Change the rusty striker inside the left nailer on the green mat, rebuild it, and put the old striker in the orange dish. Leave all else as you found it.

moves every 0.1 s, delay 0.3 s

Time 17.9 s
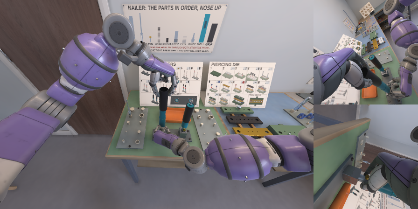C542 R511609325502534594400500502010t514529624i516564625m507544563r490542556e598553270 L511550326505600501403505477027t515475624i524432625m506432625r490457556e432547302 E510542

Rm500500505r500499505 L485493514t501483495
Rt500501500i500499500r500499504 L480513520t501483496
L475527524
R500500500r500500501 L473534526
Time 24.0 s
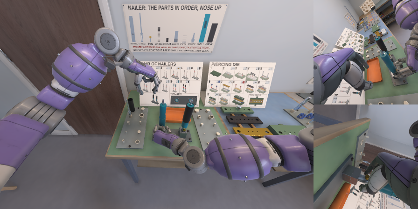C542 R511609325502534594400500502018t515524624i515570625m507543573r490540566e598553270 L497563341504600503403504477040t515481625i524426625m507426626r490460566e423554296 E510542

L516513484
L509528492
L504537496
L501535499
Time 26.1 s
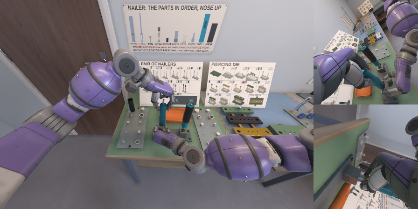C542 R511609325502534594400500502008t515529624i516560626m507543573r490540566e598553270 L512574326505600501403505477023t515474625i524436626m506436626r490460566e427562295 E510542

Ri503468483m500500497r500500497 Lt502475493i498507497m499511496
Rm500500497 L500499500t502476493i498510497m499511496r500500497
R499501498i506468483m500500497r500500497 L500497500t502476492i498512497m499513495r500500497
R499501498 L500495500i498512496r500500497
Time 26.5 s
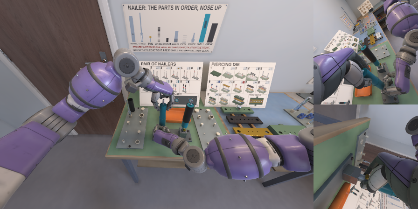C542 R511609326502534594400500502004t515532624i516559625m507543570r490540562e598553270 L512574326505600501403505477020t515471624i524436625m506437625r490460564e427562294 E510542

R500502498t506532485m500500497r500501497 L500493500t502475491i498513496m500514494
L500491500t503471489i498514495m500515493r500500497
L501490500t504468486i498515494m500516492
Rm500501498r500501499 L501491500t504466485i498516494m499517492r500499497
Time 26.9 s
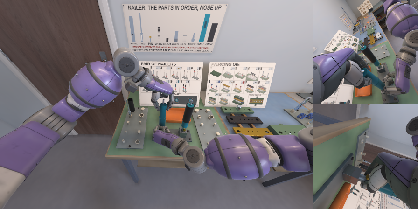C542 R511609326502533594400500502004t514532624i516559625m507544567r490540559e598554270 L511573326505600501403505477019t515471624i523437625m506437625r490460561e427562295 E510542

hold
Lt503467486r500499498
Rt505531486m500501499r500501499
hold
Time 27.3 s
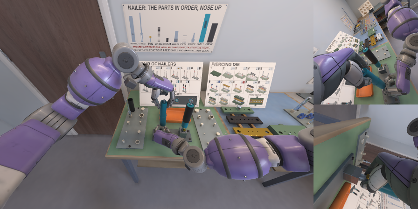C542 R511610326502533594400500502004t515533623i516559625m507544564r490542557e598554270 L512570326505600501403505477018t515470624i524437625m506437625r490459557e428561295 E510542

Lr500498499
Rt504524491i505475489 L500499500t503470488i497514495m499516493
Rt501508498i501491497 L500493500t502474490i497512496m499514494
R500499496t500499500i500501500 L500485500t501478492i498511496m500512495
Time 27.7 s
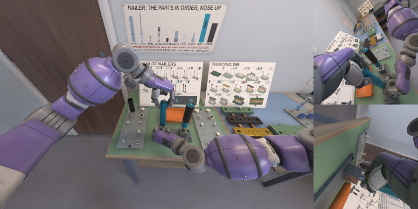C542 R511610326502533594400500502005t515533623i516559625m507545563r490543556e598554270 L512571326505600501403505477018t515470624i524437625m506437625r490458556e428561295 E510542

Rt500499500i500501500 L500471499t501480493i499510497m500511495
R501498497t500499500i500501500 L500459499t501481494
Rt500499499i500501499 L500450500t501482494i498508497m500510496
Rt501495499i500505499m500500502r500499502 L500446500t501483495m500509496
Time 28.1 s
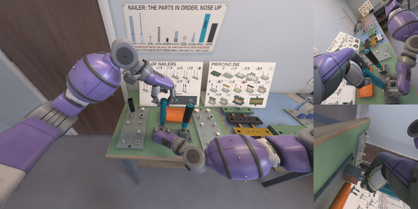C542 R511609325502534594400500502008t514530624i515562626m507545563r490543556e598554270 L512564326505600501403505477019t515471624i524437625m506437625r490457555e429558297 E510542

Rt501492500i500507499m500499505r500499505 L500444500t501483495i498507498
R500500500t501494501i500508500m499498507r500499505 L500445500t500484495e511463510
Rt500498501i500504500m499500506r500499506 L499448501m500508497
Ri500500501m499500505r500499505 L498456502
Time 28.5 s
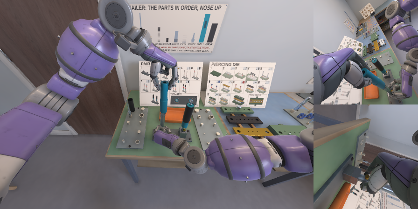C542 R512609325502534594400500502015t515526623i515567625m507545565r490542558e599553269 L512543326505600501403505477020t515472624i523437625m506437625r490457555e434545303 E510542

Rm500500502r500499504 L495473507
Rm500500502 L492491513t501485496
Rm500500502r500500501 L487512520
R500500499r500500501 L483527525
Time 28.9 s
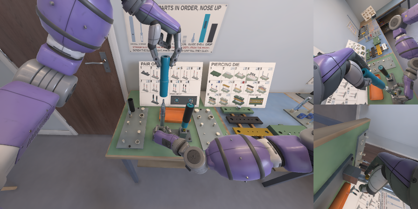C542 R511609325502534594400500502019t515524624i515571626m506544572r490540565e599554270 L511525328505600501403505477020t515471624i523436625m506437625r490457555e438532306 E510542

R500498494 L481538529
R500497487500501500500m500500501 L480540530
R502494477e505499496 L480541531
R505492470e510497493 L480541531
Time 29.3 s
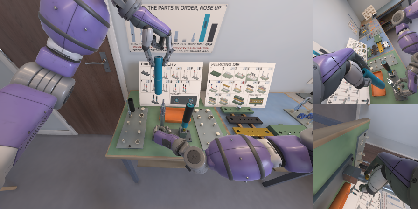C542 R512609324502534594400500502018t515524624i515570626m506544573r490540566e599553269 L504534337505600501403505477020t515472624i523437625m506437625r490457555e434538304 E510542

R513491473500497500500 L480542531
R524493482500494500500 L480541530
R538492487500491500500 L480543531
R547492489500488500500e546486440 L481541530
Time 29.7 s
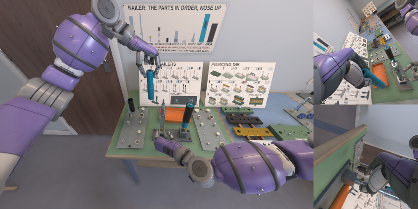C542 R513606315502534594400500503018t515524624i515570626m506544574r490540566e601553267 L497549349505600501403505477020t515472624i523437625m506437625r490457555e431544302 E510542

R547493491500488500500e540490436 L482538528
R541495492500490500500e528495442 L484533525
R531496494500492500500 L485531522
R525499495500494499500 L486536521
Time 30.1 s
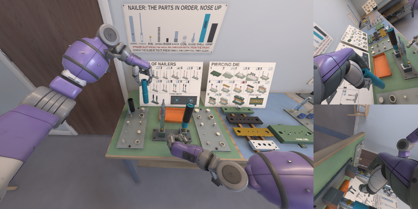C542 R530602309487534593401500487018t515524624i515570626m506544574r490540566e620547244 L488569363505600500403505477020t515472624i523437625m506437625r490457555e430550301 E510542

R517500497500496499500 L489535516
R509500499 L495527509
L498516503
L500507500
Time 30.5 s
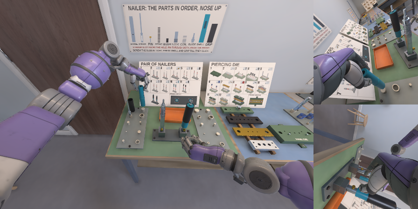C542 R541602306479534592402500478018t515524624i515570626m506544574r490540566e625546230 L482583371505600500403505477020t515472624i523437625m506437625r490457555e434552301 E510542

hold
L500500500
hold
hold
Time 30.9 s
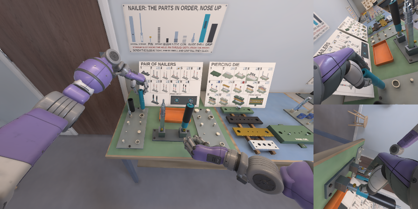C542 R541602306479534592403500478018t515524624i515570626m506544574r490540566e626545230 L482587372505600501403505477020t515472624i523437625m506437625r490457555e434554301 E510542

L500500500501500500500
L500502500
L500504499502500500500
L500505499
L500508500
L500511500t500485495i500506498
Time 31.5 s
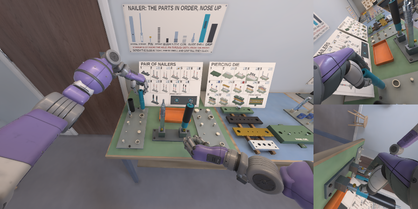C542 R541602306479534592403500477018t515524624i515570626m506544574r490540566e626545230 L482588372505600502403505477020t515472624i523437625m506437625r490457555e434555300 E510542

L500512500
L500511500
L500509500
L500508500
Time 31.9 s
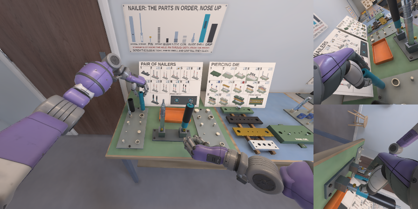C542 R541602306479534592403500477018t515524624i515570626m506544574r490540566e625545230 L482592372505600503403506477020t515472624i524437625m506437625r490457555e434557299 E510542

hold
hold
Lt501487497i499505499m500507497
L500499500t500495499i499502500m500503499
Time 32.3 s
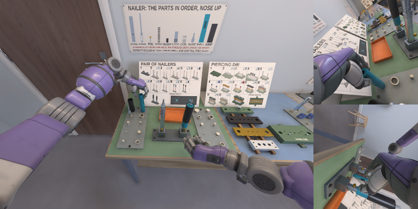C542 R541602306479534592403500477018t515524624i515570626m506544574r490540566e626545230 L482595372505600503403506477020t514472624i524437625m506437625r490457555e434558299 E510542

L500498500t500501500i500499500m500499500
L500497500t500501500m500499500
L500493500t500501500i500498500m500498500
L501486499t500502500i500498500m500498500
L503474495t500504500i500495500m500495500
L507465489t500508500i500492500m500491500r500502505e490489501
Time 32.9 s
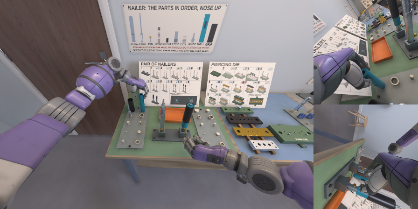C542 R541602306479534592403500478018t515524624i515570626m506544574r490540566e626545230 L482594372505600503403506477023t514474624i524436625m506435626r490457555e434558299 E510542

L514464479t501505500r500501505
L521466470i500495500r500501505
L525470463r500501505
L526472461r500501505
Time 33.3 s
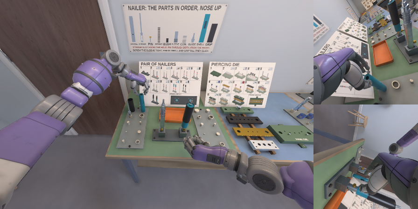C542 R541602306479534592403500478018t515524624i515570626m506544574r490540566e625545230 L484583369505600504403506477035t514479624i524429625m506428626r490458558e430555299 E510542

L527473461498500500500r500501504
L527473462i499500500
L527473462r500501501
L527473461499501499500
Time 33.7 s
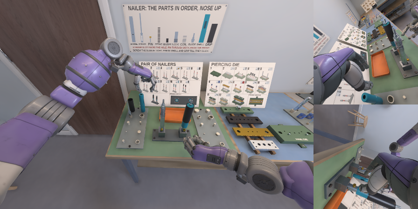C542 R541602306479534592403500477018t515524624i515570626m506544574r490540566e626545230 L494571354505600504403506477040t515480624i524426625m506425626r490459564e427555298 E510542

L525475463
L523477466
L518487474
L513499483
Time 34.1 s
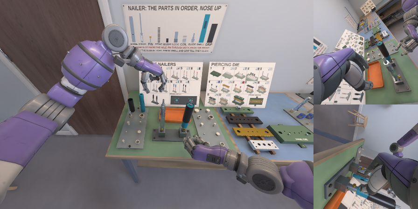C542 R541602306479534592403500477018t515524624i515570626m506544574r490540566e626545230 L505560338505600502403506477040t515480624i523426625m506425626r490460566e429553299 E510542

L506508491
L502512497499500500500
L500509499
hold
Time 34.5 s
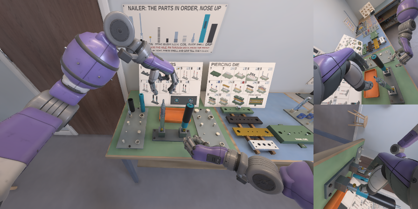C542 R541602306479534592403500477018t515524624i515570626m506544574r490540566e625545230 L512556328505600502403506477040t515480624i523426625m506425626r490460566e431553300 E510542

hold
hold
Lt500504501i500495501m500504498
Lt500513502i498485502m499518487
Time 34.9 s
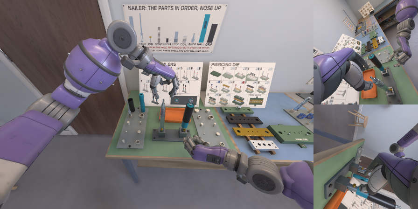C542 R541602306479534592403500478018t515524624i515570626m506544574r490540566e625545230 L512558327505600501403505477040t515481624i523426625m506425626r490460566e431555299 E510542

Lt500524501i495475501m499530467
Lt500526498i494474497m500525458
Lt500519497i493484496m501513464
Li496493497m501502480
Li498495498
hold
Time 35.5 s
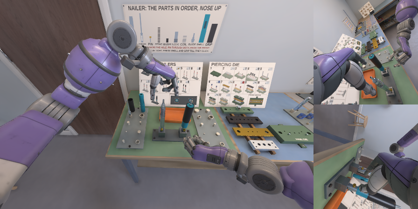C542 R541602306479534592403500478018t515524624i515570626m506544574r490540566e626545230 L512558327505600501403505477063t515506625i518400626m505456588r490460566e431555299 E510542

L500501500t501498501i500502501m500500499
L500504500t500493501i500508500
L500509500t500489501i500512500
L500516500t500487501i500511496
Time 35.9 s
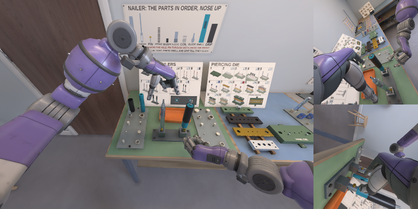C542 R541602306479534592403500478018t515524624i515570626m506544574r490540566e625545230 L512558327505600501403505477070t515512623i515398625m506456575r490460566e431555299 E510542

L500520500i500511489
L500519500i501512483
L500517500t500499497i501510486
L500513500t500495493i501510492
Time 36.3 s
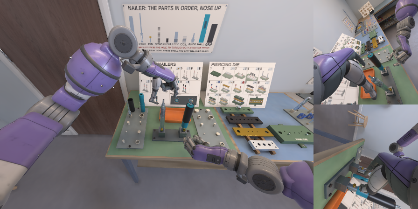C542 R541602306479534592403500477018t515524624i515570626m506544574r490540566e625545230 L512563327505600501403505477050t515499626i515412623m506456574r490460566e430558298 E510542

L500510500t500491486i501510498
L500505500t500489484i501512500
Lt501490487i501505500
Lt501490494i500504500
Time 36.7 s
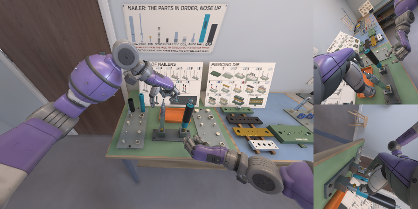C542 R541602306479534592403500477018t515524624i515570626m506544574r490540566e626545230 L512570328505600501403505477037t516493622i516426608m506456574r490460566e429561296 E510542

Lt501490498i500502500
Lt501489499
Lt500501499i500502499m500500499
Lt500501499i501505498m500500497r500500497
